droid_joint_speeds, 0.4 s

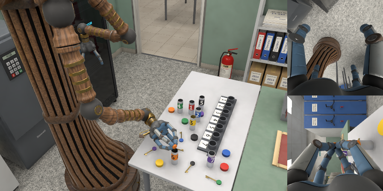R joints 74 19 -126 68 -64 -102 -12, 536 -376 932, 50 -87 -1, 62 36 -70, 7, tips 0 -14 175, 15 0 176, 0 13 176, -15 0 176. L joints 15 36 129 118 -27 -94 96, -48 551 947, 0 0 -100, 38 93 0, 195, tips 0 110 179, 110 0 179, 0 -110 179, -110 0 179. Torso joints 640. Base. Camera 432 -1241 1937, -3 79 -61, 100 -1 -6

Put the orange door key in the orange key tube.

[0.00, 0.00, 0.00, 0.00, 0.00, 0.00, 0.00, 0.89, 0.000, -0.071, 0.040, 0.099, -0.001, 0.064, 0.000, 0.098, 0.063, -0.099, -0.001, 0.064, 0.00, 0.00, 0.00, 0.00, 0.00, 0.00, 0.00, 0.00, 0.000, 0.000, 0.000, 0.000, 0.000, 0.000, 0.000, 0.000, 0.000, 0.000, 0.000, 0.000, 0.000, 0.000, 0.000, 0.000]
